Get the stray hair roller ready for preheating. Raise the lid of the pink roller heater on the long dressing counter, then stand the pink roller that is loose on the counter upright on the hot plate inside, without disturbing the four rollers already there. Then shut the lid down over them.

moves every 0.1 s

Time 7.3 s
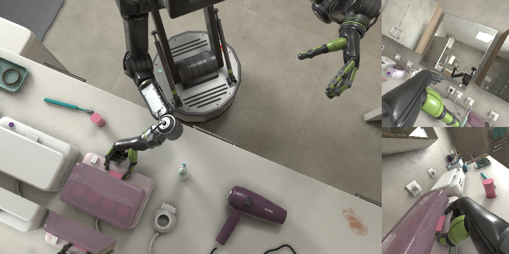C578 R442758266465540415408500538029t517516625i516577626m506544575r490540566l479539560e452766360 L575682322416524451461536585096t515512623i521394624m504394625r487393622l472396602e614744407

Rt498503500i499494500
Rt499500499i500497499
Rt499506499i500492498m500500498r500500499l500500499
Rt499513498i501486497m500500497r500500497l500500497
Rt499516497i501484496m500500497
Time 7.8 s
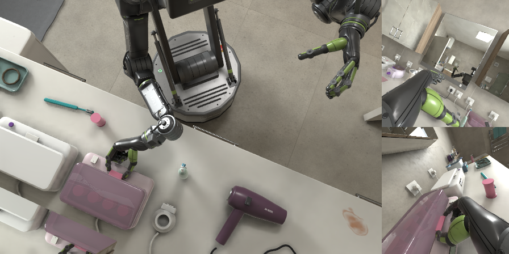C578 R442758266465540415408500538025t517518624i516572625m506544572r490540564l479539558e452766360 L575682322416524451461536585096t515512623i521394624m504394625r487393622l472396602e614744407

Rt499518496i501483496m500500497r500500497l501500497
Rm500500497r500500497l501501497
Rm500500497
Rt500517497m500500497r500500497l500500498
Rm500500497r500501497l500500498
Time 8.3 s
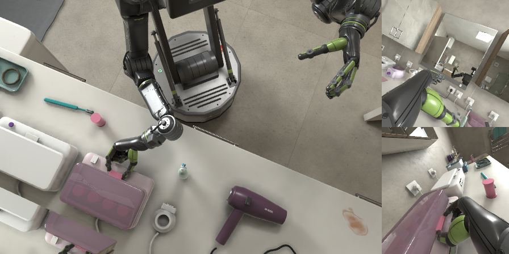C578 R442758266465540415408500538025t517518624i516572625m506544568r490540560l479540554e452766360 L575682322416524451461536585096t515512623i521394624m504394625r487393622l472396602e614744407

hold
R500499502m500500497r500501498l500501498
R499496501
R499490501501500499500
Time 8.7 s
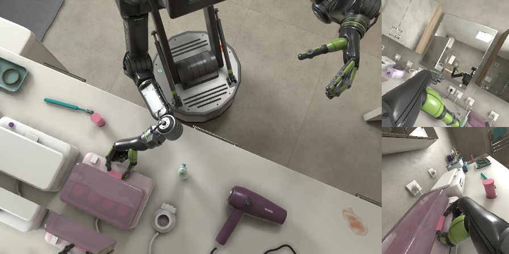C578 R442757266465540415407500538025t516518624i515571625m506544565r490541557l479541552e452766360 L575682322416524451461536585096t515512623i521394624m504394625r487393622l472396602e614744407

R499483500t500515497i502486497m500501498r499501499l500501499
R498475497501500499500t501513498i502488498
R496468493t500508499i501493499r500501499
R494464488501500500500r500501499e509490478
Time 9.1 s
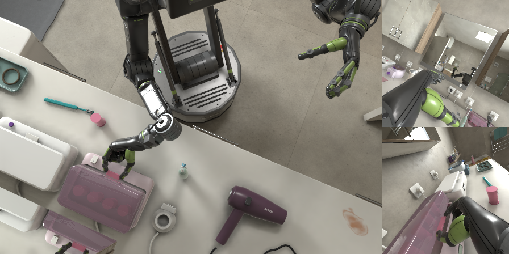C578 R441748264466542416407500538025t515518624i515572625m506545563r490542556l478542551e453764355 L575682322416524451461536585096t515512623i521394624m504394625r487393622l472396602e614744407

R492464484501500500500i501491499r500501500e513488476
R490466479501500499500t501511498i501490498e509484472
R489469475501500499500t501513498i501488498r500501500e503480470
R487473472502499499500t501514498i502486497
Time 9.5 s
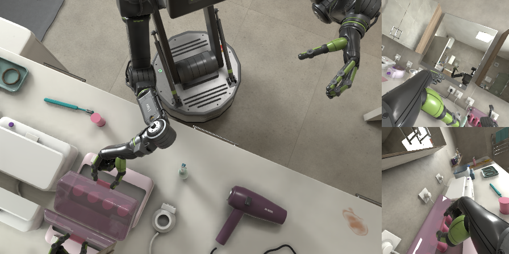C578 R438733255466544417408500538025t515518624i515572625m506545563r490543556l478542551e457757343 L575682323416524451461536585096t515512623i521394624m504394625r487393622l472396602e614744407

R486477470t501516497i502484496
R486482470501500500500t502518497i503483496
R486486470501500500500
R488491474501500499500t501518497
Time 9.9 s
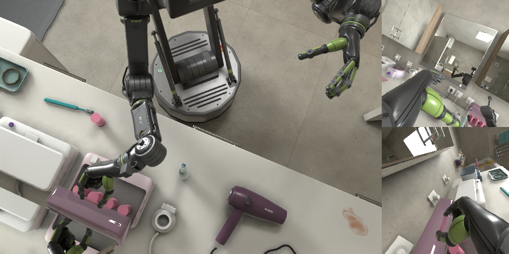C578 R432725242466546418408500538025t516518624i515571625m506545563r490543556l478542551e458748332 L575682322416524451461536585096t515512623i521394624m504394625r487393622l472396602e614744407

R490495479
R492497485
R495499490500499500500t500514497i501487497
R497499496t500505499i500495499
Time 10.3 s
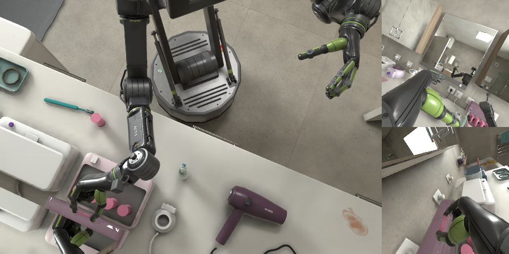C578 R429724234467547418407500538025t516518624i516571625m506545563r490543556l478542551e458743327 L575682322416524451461536585096t515512623i521394624m504394625r487393622l472396602e614744407

Rt500499500i500501500
Rt500497500i500503500
R500500501t500496500i500505500
Rt499495500i500508500m500499505r500500503l500500502
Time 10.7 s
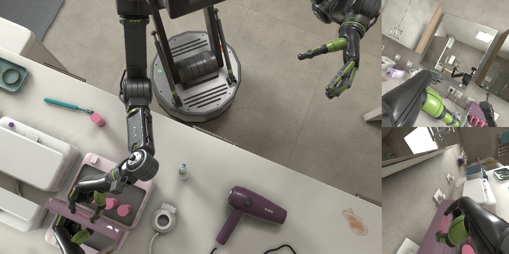C578 R429724234467547418407500538030t516515624i515575625m506545563r490543556l478542551e457743327 L575682322416524451461536585096t515512623i521394624m504394625r487393622l472396602e614744407

Rt499498500i500506500m500498507r500500504l500499503
Rt499500500i500503500m500498508r500499504l501497504
Rm500500506r500498506l501498505
Rm500501504r500497504l500500503
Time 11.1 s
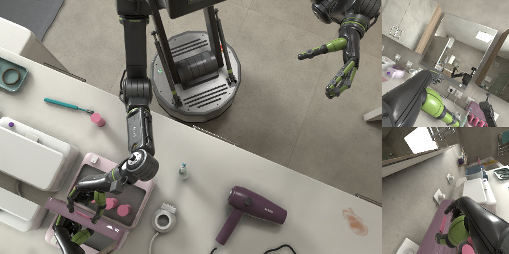C578 R429724234467547418407500537034t515513624i515580625m506543572r490542561l479539556e457743327 L575682322416524451461536585096t515512623i521394624m504394625r487393622l472396602e614744407

Rr500498503l500500503
Rr500500502
Rm500500501r500500502
R500499503501500500500t500496500i500504500l501500501
R502499519505500498500
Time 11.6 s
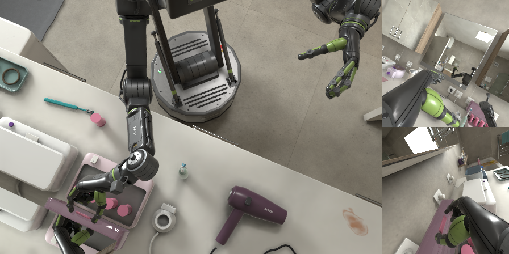C578 R429724235467548419407500537037t516511624i515582625m506544574r490540566l479539559e457743327 L575682322416525451461536585096t515512623i521394624m504394625r487393622l472396602e614744407

R505500538509500496500l500500501
R506501548511500495500
R504502549511501495500t500499500i500502500e515515514
R502505549510502495500e517515515
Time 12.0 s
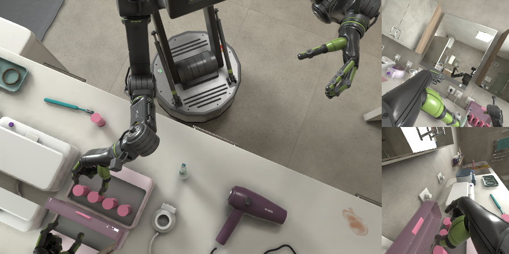C578 R431726255471562427407500538040t515509624i515585625m506544574r490540566l478539560e460749333 L575682323416524451461536585096t515512623i521394624m504394625r487393622l472396602e614744407

R500508548509502496500
R498509548508503497500
R496510549507503497500
R495510549507503497500e507515521
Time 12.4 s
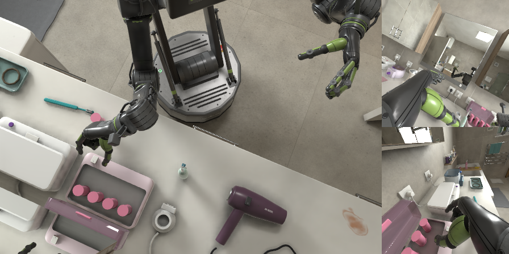C578 R430730276472571435409500541041t515508624i515585625m506544574r490540566l478539560e461756341 L575682322416524451461536585096t515512623i521394624m504394625r487393622l472396602e614744407

R496511549507503497500e518514522
R496511549507504497500e523513523
R496511549506504497500e523511524
R496510549506503497500e521509524
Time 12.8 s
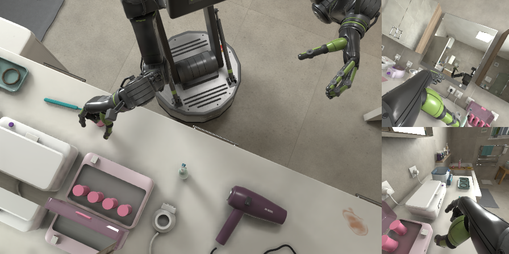C578 R428736297473578443410501545041t515508624i515586625m506544574r490540566l478539560e469762352 L575682322416524451461536585096t515512623i521394624m504394625r487393622l472396602e614744407

R496511549507503497500e519508525
R496511546506503497500e515507524
R496512542506503498500e512507525
R497517528504502499500e504509526
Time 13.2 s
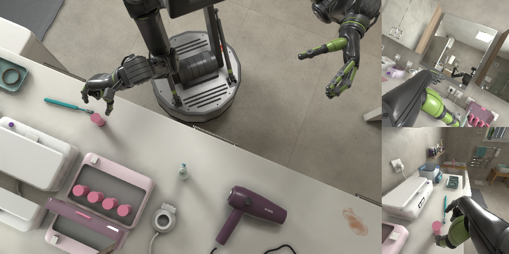C578 R426741316473583451412500548041t515508624i515586625m506544574r490540566l478539560e476766363 L575682323416524451461536585096t515512623i521394624m504394625r487393622l472396602e614744407

R498520513502502499500e495509526
R498514505e494506516
hold
hold
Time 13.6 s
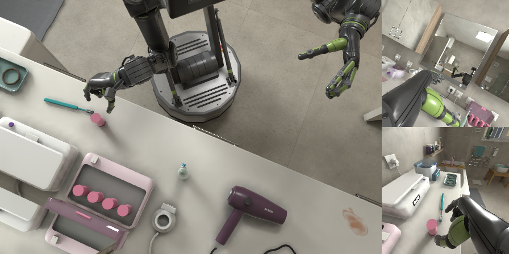C578 R426746318473584452413500549041t515508624i515586625m506544574r490540566l478539560e474768370 L575682322416524451461536585096t515512623i521394624m504394625r487393622l472396602e614744407

hold
R495511493t500505500i500495500e490503505
R491522485e480506510
R490523485i500495500e478505510
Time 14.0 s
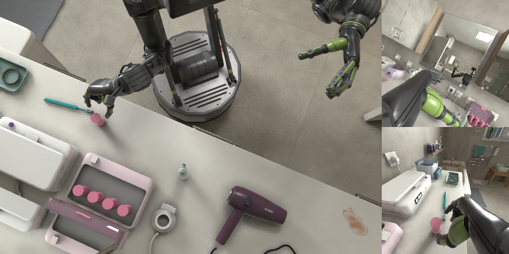C578 R424752313473584452413500549035t515512624i515581625m506544574r490540566l478539560e470770372 L575682322416524451461536585096t515512623i521394624m504394625r487393622l472396602e614744407

R492519489t500503500i500497500e481504508
R493516491t500507500i500492500m500500498r500500498l501500498e483503507
R495514493t500501500i500498500m500499500r499500500l501500500e489502506
R497509496i500501500m500500501r500500501
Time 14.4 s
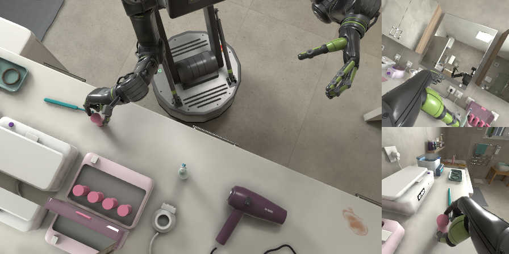C578 R422759309473584452413500549028t515516624i515576625m506543574r490540565l479539559e463771375 L575682322416524451461536585096t515512623i521394624m504394625r487393622l472396602e614744407

Rm500500501r500500501l500500501
hold
Rt500506500i500494500
Rt500512500i500488500
Rt500512500i500488500
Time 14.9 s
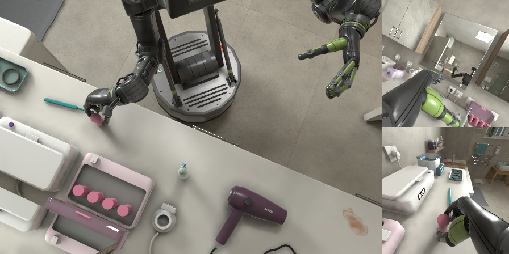C578 R422759309474584452413500549023t515520624i515573625m506544574r490540566l479539560e463771375 L575682322416524451461536585096t515512623i521394624m504394625r487393622l472396602e614744407

Rt500501500i500498500
Rt500503499i500496499m500500499r500500499l500500499
Rt500508498i501491498m500500497r500500497l500500497
Rt500511498i501490498l501500497
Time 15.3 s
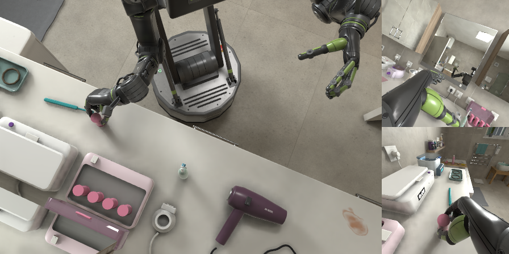C578 R422759309474584452413500549017t515524624i515569625m506544573r490540565l479539558e463771375 L575682322416524451461536585096t515512623i521394624m504394625r487393622l472396602e614744407

Rt501510498m500500497r500500497
Rt501511498i501489498m500500497r500500497l501501497
Rt501511498m500500497
Ri501489497m500500497r500500497
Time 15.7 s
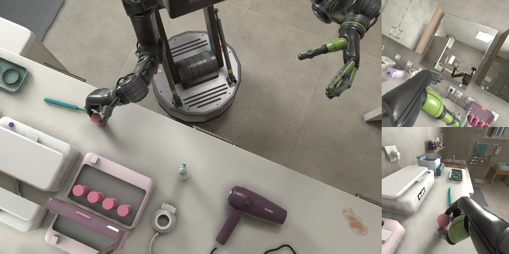C578 R422759309474584452413500549016t515524624i515568626m506544569r490540561l479540555e463771375 L575682322416524451461536585096t515512623i521394624m504394625r487393622l472396602e614744407

R499496501m500500497r500500497l500500498
R499480500e506496484
R501464499m500500497r500501498l500500498e514491468
R506461494500499500500e520487462
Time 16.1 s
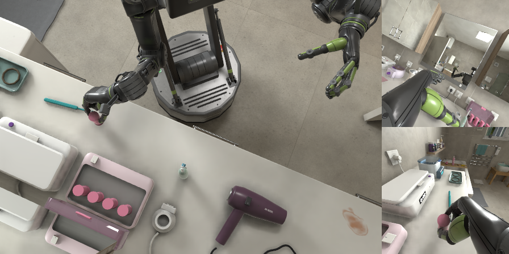C578 R421754309474584452413500549016t515524624i515568625m507544566r490540559l479540553e466769369 L575682322416524451461536585096t515512623i521394624m504394625r487393622l472396602e614744407

R513467488500497500500e523485464
R522476478500496500500m500501498r499501499l500501499e522486471
R529484471500495500500
R529489468500495501500
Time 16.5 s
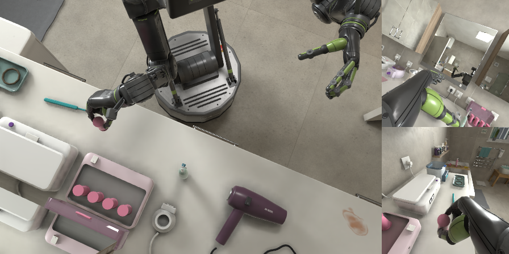C578 R431741300476584451410500544017t515524624i515568625m507545563r490541557l478541551e475763355 L575682322416524451461536585096t515512623i521394624m504394625r487393622l472396602e614744407

R526492466500495501500r500501499l500501499
R519494464499496500500e503488480
R512496462499497499500e496487478
R503498459e495486477
